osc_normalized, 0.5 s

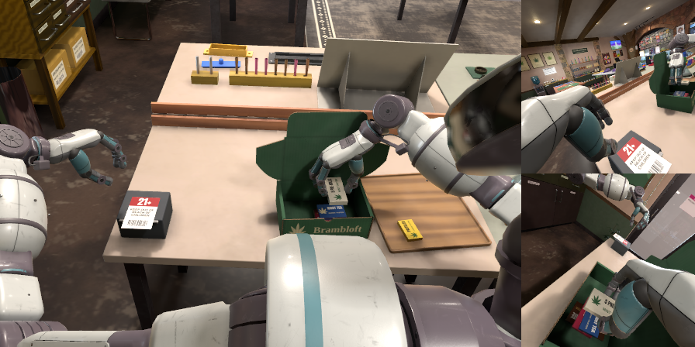R 739 46 903, 0 0 -100, -9 100 0, 43, tips 21 25 153, 30 88 155, 6 89 154. L 692 613 975, 15 -45 -88, -85 39 -34, 32, tips 21 -32 153, 30 -84 155, 6 -84 154. Base. Camera -138 244 1686, 76 0 -65, 2 -100 3

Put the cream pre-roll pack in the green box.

[-0.025, -0.002, -0.331, 0.001, 0.006, 0.021, 0.52, 0.000, 0.000, 0.000, 0.000, 0.000, 0.000, 0.000, 0.000, 0.000, 0.000, 0.000, 0.000, 0.000, 0.000, 0.000, 0.47, 0.000, 0.000, 0.000, 0.000, 0.000, 0.000, 0.000, 0.000, 0.000, 0.000, 0.000, 0.000]
